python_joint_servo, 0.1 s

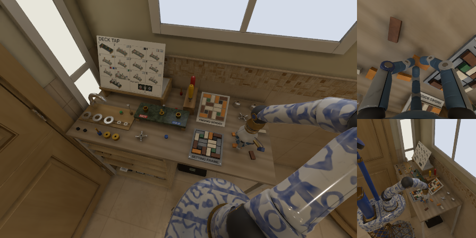R joints 46 42 47 120 -49 40 -62, 449 -52 44, -1 0 -100, -10 99 0, 13, tips 0 -12 145, 15 8 146, -13 6 146. Torso joints 586. Base. Camera 12 169 752, 58 15 -80, 25 -97 0
arm.servo_j([0.802, 0.732, 0.813, 2.094, -0.855, 0.695, -1.081])
arm.gripper.move(0.013)
arm.move_thumb(0.000, -0.012, 0.145)
arm.move_index(0.015, 0.008, 0.146)
arm.move_middle(-0.013, 0.006, 0.146)
torso.move(0.586)
base.move(0.000, 0.000, 0.000)

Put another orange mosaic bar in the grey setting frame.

arm.servo_j([0.724, 0.709, 0.837, 2.078, -0.810, 0.725, -1.009])
arm.gripper.move(0.000)
arm.move_thumb(0.000, -0.010, 0.144)
arm.move_index(0.009, 0.006, 0.144)
arm.move_middle(-0.007, 0.004, 0.143)
